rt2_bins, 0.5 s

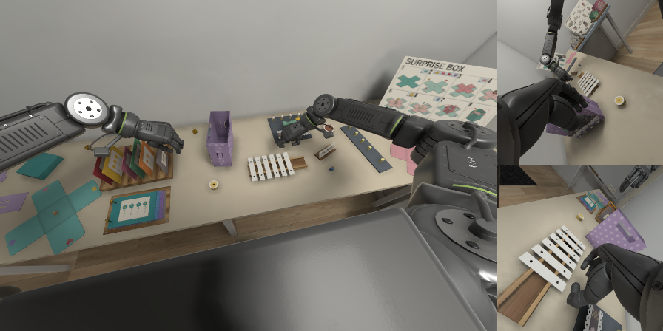R 479 -250 876, 2 0 -100, 1 100 0, 17, tips 14 18 90, 14 60 92, 5 36 63, -8 34 56, -18 33 50. L 452 150 1004, 10 -14 -99, 16 98 -12, 11, tips 12 -27 104, 20 -52 105, 5 -51 105, -8 -34 55, -18 -33 50. Base. Head -12 60. Camera 119 -14 1420, 49 -10 -87, -20 -98 0

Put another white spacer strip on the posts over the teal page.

0 129 129 113 128 129 128 211 128 128 128 128 124 128 128 128 128 128 128 128 128 128 128 128 128 128 128 128 128 218 128 128 128 128 128 128 128 128 128 128 128 128 128 128 128 128 128 128 128 128
